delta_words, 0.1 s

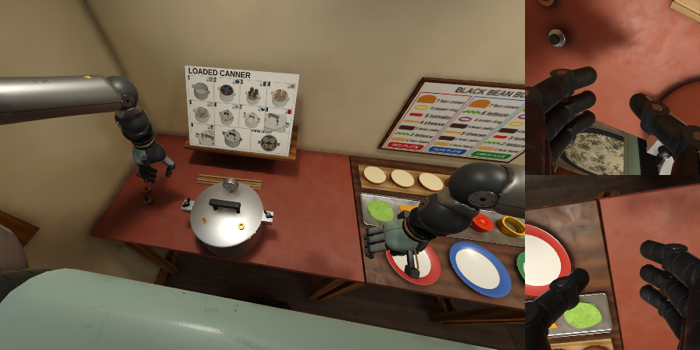R 340 581 175, 0 100 1, -98 -1 22, 45, tips 0 -30 145, 23 32 147, 0 32 147, -23 33 147. L -365 575 437, -8 100 -2, 98 8 19, 30, tips 0 25 145, 23 -22 146, 0 -23 146, -23 -23 146. Base. Camera 1589, 0 80 60, 100 0 0

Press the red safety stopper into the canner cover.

R right 0 open 1t500500500i500500500m500500499r500501500 L left 55 down 10 away 19 ccw 1 open 1t500500500i500500500m500500500r500500500 B500500500
